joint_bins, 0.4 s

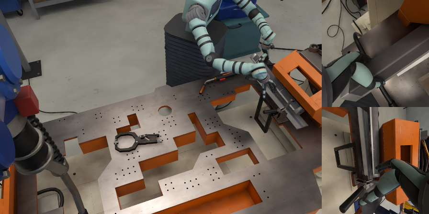R joints 54 47 -5 61 89 -91 -59, 673 -416 183, 38 -32 -87, 31 93 -21, 81, tips 13 -10 103, 17 89 104, 3 89 105. L joints 59 19 -48 79 83 -101 148, 513 -39 66, -27 -69 -67, -40 -55 73, 43, tips 12 -17 104, 16 -73 105, 2 -73 106. Torso joints 176. Base. Camera 818 -1708 1435, -39 54 -75, 85 52 -6

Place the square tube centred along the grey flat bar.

128 128 128 129 128 128 128 255 128 128 128 128 128 128 128 128 128 143 110 130 88 123 140 109 90 128 128 128 128 128 128 128 128 128 128 128 128 128
